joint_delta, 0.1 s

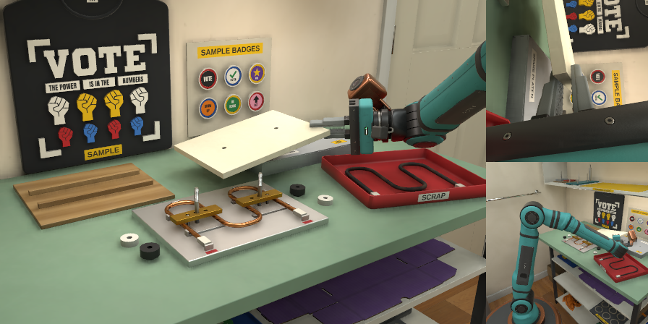R joints 30 10 113 93 74 -39, 765 -166 112, 71 69 -12, 0 16 99, 12. Camera -69 590 432, 78 -53 -34, -56 -83 2

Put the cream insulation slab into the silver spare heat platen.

R483446581535508493488
